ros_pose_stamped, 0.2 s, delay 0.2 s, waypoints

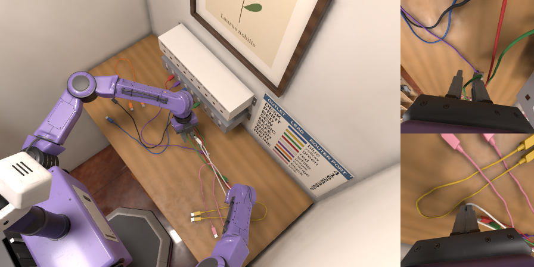R 551 -227 42, 9 7 -99, -58 81 1, 4. L 558 95 100, -7 -26 -96, 98 -22 -1, 24. Base. Camera 290 -302 1220, 26 31 -91, 78 -63 1
right_pose: {position: {x: 0.5509, y: -0.2269, z: 0.0420}, orientation: {x: -0.306, y: 0.950, z: 0.020, w: 0.052}}
right_gripper: {position: 0.0036}
left_pose: {position: {x: 0.5583, y: 0.0952, z: 0.1000}, orientation: {x: 0.773, y: 0.620, z: -0.107, w: 0.081}}
left_gripper: {position: 0.0237}
base: {forward: 0.0000, left: 0.0000, turn_left: 0.000}

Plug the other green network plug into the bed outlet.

right_pose: {position: {x: 0.5496, y: -0.2285, z: 0.0421}, orientation: {x: -0.306, y: 0.951, z: 0.017, w: 0.051}}
right_gripper: {position: 0.0000}
left_pose: {position: {x: 0.5578, y: 0.0966, z: 0.1006}, orientation: {x: 0.774, y: 0.620, z: -0.105, w: 0.080}}
base: {forward: 0.0002, left: 0.0000, turn_left: -0.001}
